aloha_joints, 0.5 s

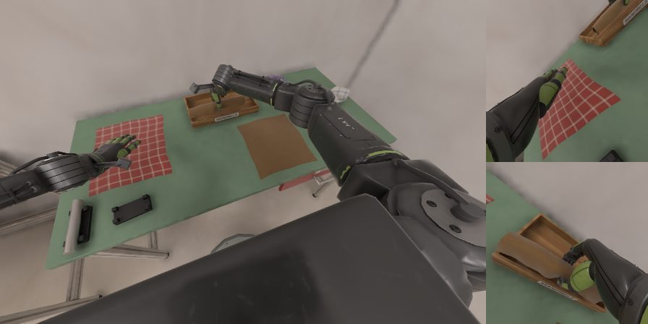R joints 76 17 -83 53 48 -52 47, 712 -124 935, 8 0 -100, 100 0 8, 28, tips 15 22 125, 24 64 126, 5 65 127, -10 43 56, -22 42 51. L joints 99 62 -123 119 32 -45 78, 494 242 946, 14 0 -99, -98 16 -13, 30, tips 55 -104 74, 27 -143 97, 4 -153 101, -18 -145 97, -40 -123 85. Torso joints 474. Base. Head -20 58. Camera 91 -23 1428, 49 -18 -85, -34 -94 0
[1.732, 1.075, -2.145, 2.078, 0.560, -0.791, 1.354, 0.31, 0.055, -0.104, 0.074, 0.027, -0.143, 0.097, 0.004, -0.153, 0.101, -0.018, -0.145, 0.097, -0.040, -0.123, 0.085, 1.320, 0.304, -1.445, 0.930, 0.837, -0.901, 0.825, 0.29, 0.015, 0.022, 0.125, 0.024, 0.064, 0.126, 0.005, 0.065, 0.127, -0.010, 0.043, 0.056, -0.022, 0.042, 0.051, 0.474, 0.000, 0.000, 0.000, -0.348, 1.012]

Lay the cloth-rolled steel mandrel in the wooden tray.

[1.732, 1.076, -2.145, 2.080, 0.559, -0.792, 1.354, 0.31, 0.056, -0.104, 0.075, 0.027, -0.144, 0.097, 0.004, -0.154, 0.101, -0.018, -0.145, 0.097, -0.040, -0.123, 0.086, 1.317, 0.245, -1.408, 0.694, 0.916, -0.785, 0.637, 0.13, 0.018, 0.059, 0.112, 0.021, 0.046, 0.119, 0.005, 0.047, 0.118, -0.010, 0.042, 0.056, -0.021, 0.041, 0.052, 0.474, 0.000, 0.000, 0.000, -0.347, 1.012]
